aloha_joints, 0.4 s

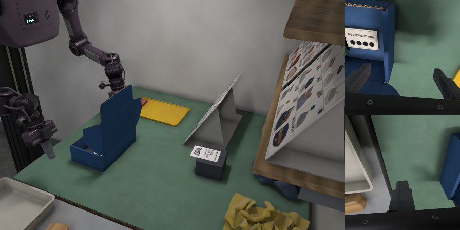R joints -26 12 9 115 -37 -65 37, 376 -267 133, 34 1 -94, -1 100 0, 0. L joints -9 18 -15 104 -36 -69 58, 424 152 118, 29 -6 -96, 0 100 -7, 110. Torso joints 931. Base. Camera 1123 -863 823, -35 79 -50, 90 42 4
[-0.150, 0.311, -0.267, 1.817, -0.636, -1.210, 1.011, 1.00, -0.462, 0.206, 0.157, 2.012, -0.654, -1.132, 0.641, 0.00, 0.931, 0.000, 0.000, 0.000]

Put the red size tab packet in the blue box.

[-0.295, 0.430, -0.082, 1.862, -0.688, -1.113, 1.002, 1.00, -0.462, 0.207, 0.156, 2.012, -0.652, -1.132, 0.640, 0.00, 0.931, 0.000, 0.000, 0.000]
